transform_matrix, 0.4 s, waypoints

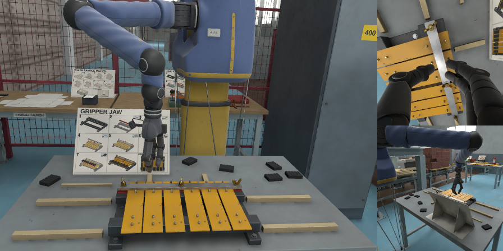R 732 -399 158, -1 0 -100, -93 37 1, 24, tips 0 -24 176, 15 22 178, -15 23 178. Base. Camera 1698 -451 607, -94 17 -30, 17 98 5
matrix: -0.371 -0.928 -0.007 0.732 -0.928 0.371 0.000 -0.399 0.003 0.006 -1.000 0.158; gripper: 0.024; thumb: 0.000 -0.024 0.176; index: 0.015 0.022 0.178; middle: -0.015 0.023 0.178
base: 0.000 0.000 0.000

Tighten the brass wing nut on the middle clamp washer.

matrix: 0.075 -0.997 -0.005 0.736 -0.997 -0.075 0.003 -0.362 -0.003 0.004 -1.000 0.157; thumb: 0.000 -0.024 0.177
